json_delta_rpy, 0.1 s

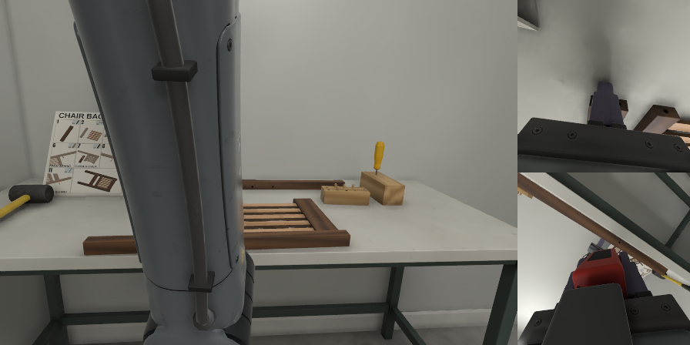R 52 -147 63, 40 87 -30, -74 12 -66, 46. L 192 343 19, -10 -24 -97, 92 -39 0, 0. Base. Camera -111 -556 349, 50 83 -25, 86 -51 4

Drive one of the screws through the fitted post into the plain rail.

{"right": {"position": {"x": -18.3, "y": -2.7, "z": -9.2}, "rotation": {"roll": 2.4, "pitch": 2.5, "yaw": -2.8}, "grip": 0.39}}
